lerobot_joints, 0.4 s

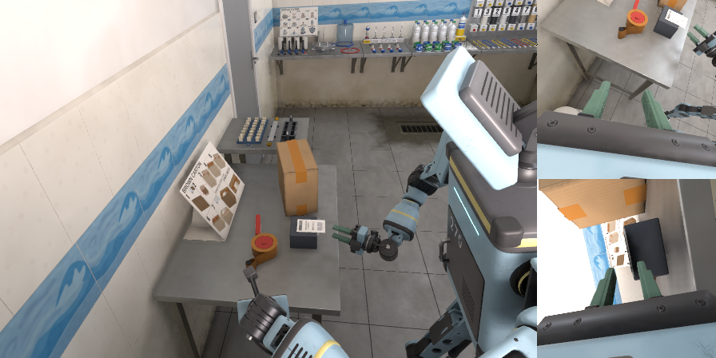R joints 16 51 -65 103 -66 -84 30, 381 -373 79, 91 -41 0, 0 -1 -100, 34. L joints 89 39 -78 78 112 -60 133, 582 136 299, 15 -68 -72, -97 -23 1, 51. Torso joints 505. Base. Camera 445 669 1044, 15 -82 -56, -99 -13 -7
{"right_j1.pos": 15.5, "right_j2.pos": 50.7, "right_j3.pos": -65.3, "right_j4.pos": 102.7, "right_j5.pos": -66.2, "right_j6.pos": -83.9, "right_j7.pos": 30.5, "right_grip.pos": 31, "left_j1.pos": 89.4, "left_j2.pos": 39.3, "left_j3.pos": -78.3, "left_j4.pos": 77.6, "left_j5.pos": 111.7, "left_j6.pos": -59.9, "left_j7.pos": 132.7, "left_grip.pos": 46, "t1.pos": 505.1, "forward.pos": 0.0, "left.pos": 0.0, "turn_left.pos": 0.0}

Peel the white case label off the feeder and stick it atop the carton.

{"right_j1.pos": 16.2, "right_j2.pos": 50.8, "right_j3.pos": -64.9, "right_j4.pos": 101.8, "right_j5.pos": -65.8, "right_j6.pos": -82.9, "right_j7.pos": 30.9, "right_grip.pos": 31, "left_j1.pos": 89.4, "left_j2.pos": 39.2, "left_j3.pos": -78.3, "left_j4.pos": 77.6, "left_j5.pos": 111.7, "left_j6.pos": -59.9, "left_j7.pos": 132.7, "left_grip.pos": 46, "t1.pos": 505.1, "forward.pos": 0.1, "left.pos": -0.1, "turn_left.pos": 0.0}
